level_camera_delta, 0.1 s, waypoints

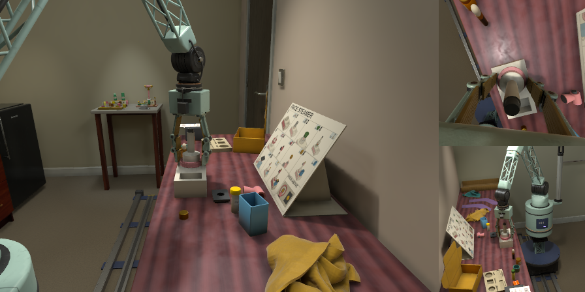R -101 332 949, 0 100 0, 94 0 -34, 92. Base. Camera 423, 0 29 96, 100 0 0

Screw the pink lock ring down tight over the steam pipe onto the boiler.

R500500500500457500500 B500500500
